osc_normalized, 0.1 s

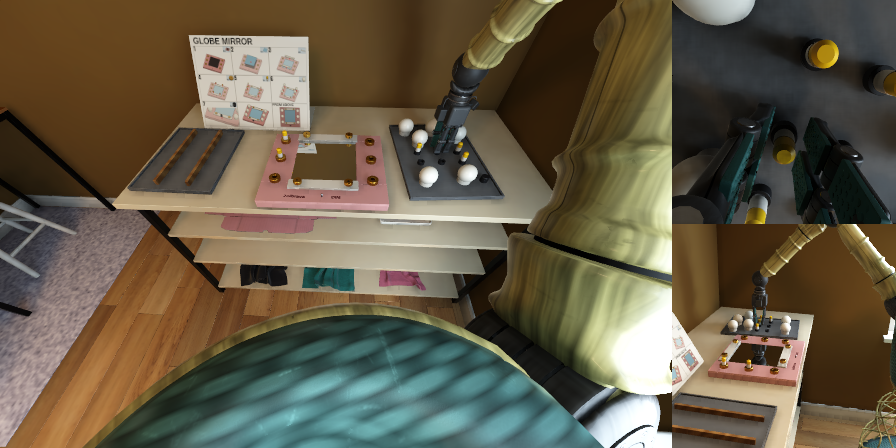R 678 -594 42, 0 0 -100, -97 25 0, 28. Base. Head -19 52. Camera 121 -25 521, 58 -20 -79, -33 -95 0

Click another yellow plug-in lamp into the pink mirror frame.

[0.000, -0.001, -0.002, 0.000, 0.000, 0.000, 1.00, 0.000, 0.000, 0.000, 0.000, 0.000]
